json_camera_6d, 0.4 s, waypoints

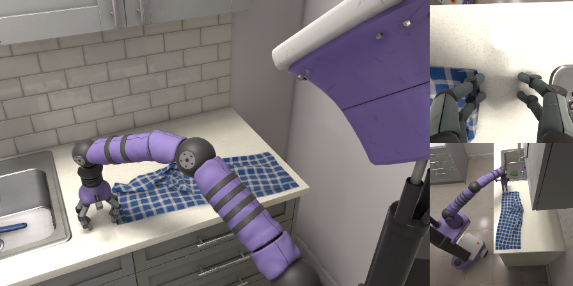R -352 234 1302, 0 82 57, -91 24 -34, 55, tips 18 -35 147, 18 36 147, -18 36 146, -18 -36 147. Camera 1860, 0 -82 -57
{"arm": {"position": [-0.352, 0.234, 1.302], "rotation": [0.419, 0.514, -0.748, -0.908, 0.238, -0.345], "gripper": 0.055, "thumb": [0.018, -0.035, 0.147], "index": [0.018, 0.036, 0.147], "middle": [-0.018, 0.036, 0.146], "ring": [-0.018, -0.036, 0.147]}}

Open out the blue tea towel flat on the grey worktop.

{"arm": {"position": [-0.346, 0.222, 1.295], "rotation": [0.421, 0.517, -0.745, -0.907, 0.241, -0.346], "gripper": 0.048, "thumb": [0.018, -0.029, 0.147], "index": [0.018, 0.030, 0.147], "middle": [-0.018, 0.030, 0.146], "ring": [-0.018, -0.030, 0.147]}}
